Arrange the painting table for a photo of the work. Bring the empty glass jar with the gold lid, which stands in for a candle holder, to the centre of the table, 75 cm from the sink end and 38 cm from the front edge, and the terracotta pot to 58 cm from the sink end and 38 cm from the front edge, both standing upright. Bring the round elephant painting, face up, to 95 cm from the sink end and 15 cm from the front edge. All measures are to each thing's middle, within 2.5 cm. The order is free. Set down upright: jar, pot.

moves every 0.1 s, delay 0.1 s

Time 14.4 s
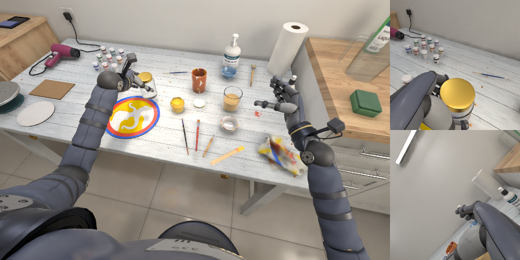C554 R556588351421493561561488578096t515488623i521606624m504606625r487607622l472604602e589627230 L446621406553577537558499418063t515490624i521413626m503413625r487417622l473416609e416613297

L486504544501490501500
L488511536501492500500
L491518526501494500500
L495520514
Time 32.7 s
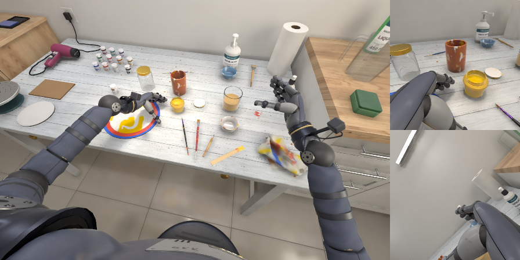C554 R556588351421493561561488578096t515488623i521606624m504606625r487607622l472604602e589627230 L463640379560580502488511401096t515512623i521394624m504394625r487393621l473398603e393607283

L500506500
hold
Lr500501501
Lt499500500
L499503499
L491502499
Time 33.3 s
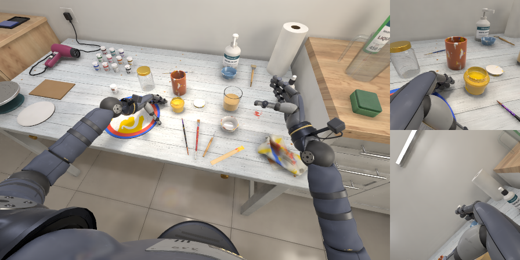C554 R556588351421493561561488578096t515488623i521606624m504606625r487607622l472604602e589627231 L463641379559580502488511401096t517512623i521394624m504394625r488392622l473397603e394607283

L480501498t498500500r499502500
L468501497t497500500
L461501497r498502500
L459500498
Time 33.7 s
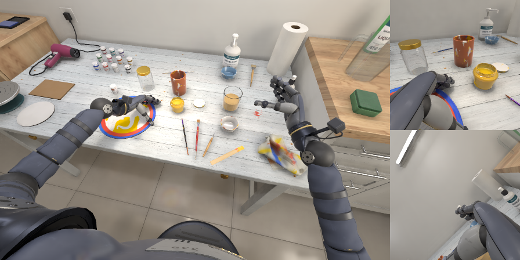C554 R556588351421493561561488578096t515488623i521606624m504606625r487607622l472604602e589627231 L450641378559580502488511401096t516512623i521394624m504394625r488393621l473397603e388603280

L459501499t497500500
L459501501r498501501
L459501502
L459501503
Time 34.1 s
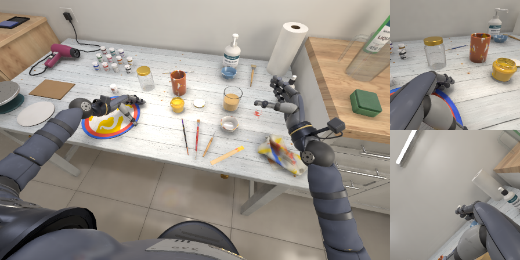C554 R556588351421493561561488578096t515488623i521606624m504606625r487607622l472604602e589627231 L433641378559580502488512401096t515513623i521394624m504394625r488393622l473397603e383599277

L459502504
L460502505
L462502506
L468502506
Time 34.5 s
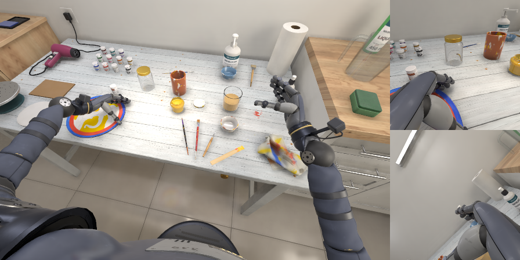C554 R556588351421493561561488578096t515488623i521606624m504606625r487607622l472604602e589627231 L416641381559580502488512401096t515513623i521394624m504394625r488393622l473397603e382598278

L476502505
L487501502r498502500
L495501500t497499500
hold
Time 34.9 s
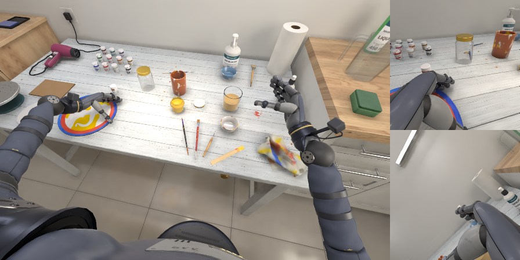C554 R556588351421493561561488578096t515488623i521606624m504606625r487607622l472604602e589627231 L409641382559580502488512401096t515513623i521394624m504394625r487393621l473397603e383598279

hold
L500502500t498499500
hold
hold
Lr499501501
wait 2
L503491500
L506478500499499500500r499501500
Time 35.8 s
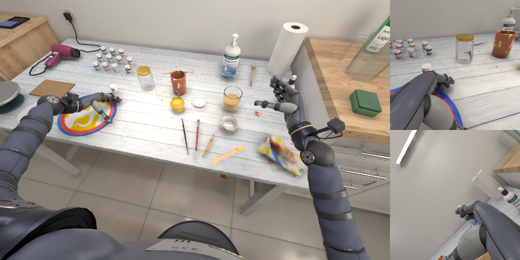C554 R556588351421493561561488578096t515488623i521606624m504606625r487607622l472604602e589627231 L409641382559581502488511401096t514512623i521394624m504394625r487393622l472397603e382597279

L507466498499497499500t501500500r501500500
L507461493499495498500e481476488
L504460488497492498500
L501461483496489497500r500499500
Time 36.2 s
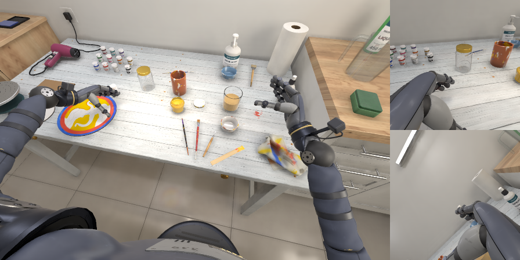C554 R556588351421493561561488578096t515488623i521606624m504606625r487607622l472604602e589627230 L412626380560580504494510401096t514512623i521394624m504394625r487394622l472397603e374586274

L501465481495487496500
L501469482495487496500
L502473485496490497500
L501479487497492498500
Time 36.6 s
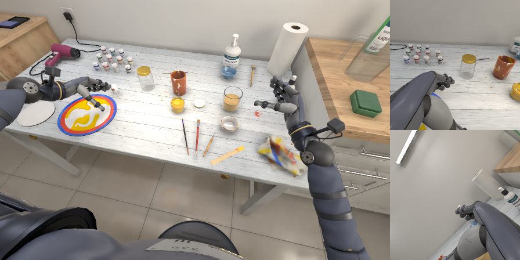C554 R556588351421493561561488578096t515488623i521606624m504606625r487607622l472604602e589627230 L412611373562577511514503401096t515512623i521394624m504394625r487393622l472397603e367572264

L500489492498495498500
hold
L500500500499500500500
hold
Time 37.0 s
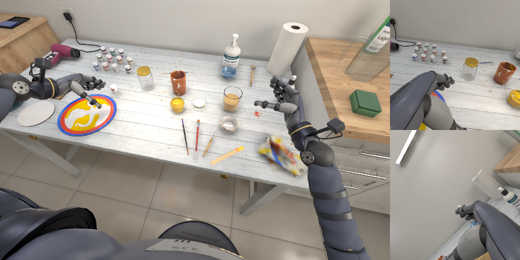C554 R556588351421493561561488578096t515488623i521606624m504606625r487607622l472604602e589627230 L413607370563576513520501402096t515512623i521394624m504394625r487393622l472397603e366573262

L500500500
hold
hold
hold
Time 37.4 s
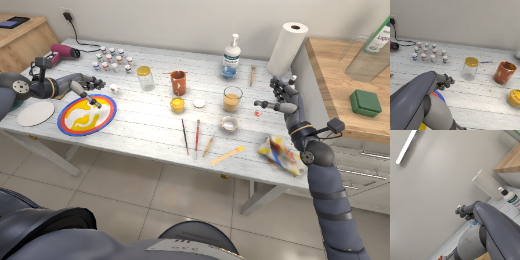C554 R556588351421493561561488578096t515488623i521606624m504606625r487607622l472604602e589627230 L412607370563577513520500402096t515512623i521394624m504394625r487393622l472397603e366572262

hold
L500500500
hold
hold
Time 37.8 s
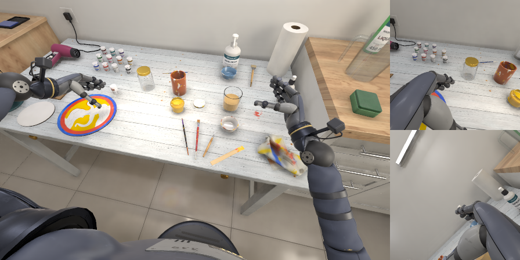C554 R556588351421493561561488578096t515488623i521606624m504606625r487607622l472604602e589627230 L412607370563577513520500402096t515512623i521394624m504394625r487393622l472397603e366572262

hold
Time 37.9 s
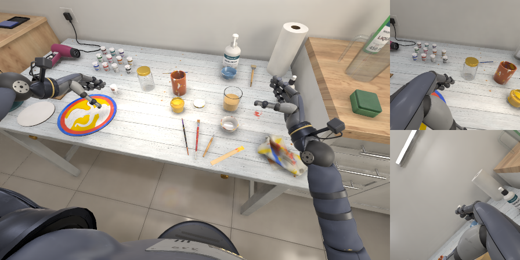C554 R556588351421493561561488578096t515488623i521606624m504606625r487607622l472604602e589627230 L412607370563577513520500402096t515512623i521394624m504394625r487393622l472397603e366572262

hold
hold
hold
hold
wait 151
done
